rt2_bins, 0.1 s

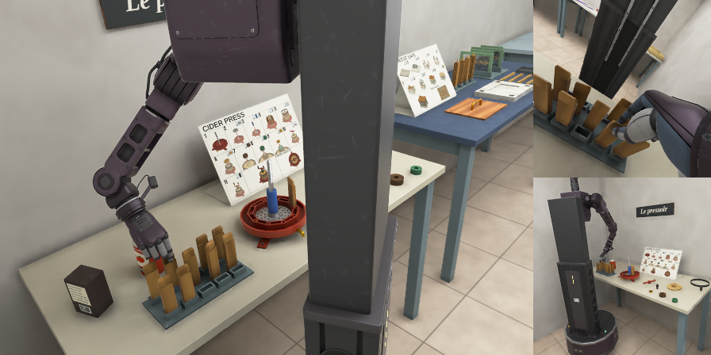R 310 -64 105, -13 -12 -98, -85 52 5, 0, tips 12 33 105, 14 47 106, 6 36 59, -8 34 53, -18 33 47. Base. Camera -186 537 670, 33 -82 -47, -94 -34 -8

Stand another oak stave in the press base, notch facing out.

0 128 128 136 127 128 130 255 128 128 128 128 128 128 128 128 127 128 129 128 128 129 128 128 128 128
